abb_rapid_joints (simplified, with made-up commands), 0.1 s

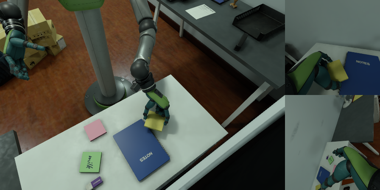R joints 14 27 -9 136 17 -77 122, 535 -185 289, 68 70 -21, 60 -70 -40, 96, tips 15 -12 123, 21 106 124, 4 106 125, -13 107 122, -28 104 102. L joints 42 13 -30 69 -5 -71 92, 743 218 60, 40 -24 -89, -52 -85 -1, 48, tips 15 -3 124, 15 -88 125, 6 -44 65, -10 -41 58, -22 -40 52. Camera 1031 86 714, -54 14 -83, 23 97 1
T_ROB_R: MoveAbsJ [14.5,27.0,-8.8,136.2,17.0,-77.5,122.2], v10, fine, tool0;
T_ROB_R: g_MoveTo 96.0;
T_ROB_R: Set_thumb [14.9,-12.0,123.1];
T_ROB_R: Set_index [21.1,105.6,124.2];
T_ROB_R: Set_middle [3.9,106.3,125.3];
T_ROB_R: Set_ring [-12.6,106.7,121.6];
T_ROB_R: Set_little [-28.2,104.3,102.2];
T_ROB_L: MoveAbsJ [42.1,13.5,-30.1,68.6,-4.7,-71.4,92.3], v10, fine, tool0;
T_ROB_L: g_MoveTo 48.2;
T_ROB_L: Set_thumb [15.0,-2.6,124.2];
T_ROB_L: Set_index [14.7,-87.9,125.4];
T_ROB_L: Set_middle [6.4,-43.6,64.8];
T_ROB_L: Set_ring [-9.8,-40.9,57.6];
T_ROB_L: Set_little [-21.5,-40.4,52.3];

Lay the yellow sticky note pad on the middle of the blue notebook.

T_ROB_L: MoveAbsJ [43.8,13.8,-30.7,65.8,1.2,-65.0,84.0], v150, fine, tool0;
T_ROB_L: g_MoveTo 33.6;
T_ROB_L: Set_thumb [17.0,-22.6,124.2];
T_ROB_L: Set_index [16.0,-68.9,124.4];
T_ROB_L: Set_middle [6.4,-44.6,62.8];
T_ROB_L: Set_ring [-9.8,-41.4,56.8];
T_ROB_L: Set_little [-21.4,-40.9,51.8];
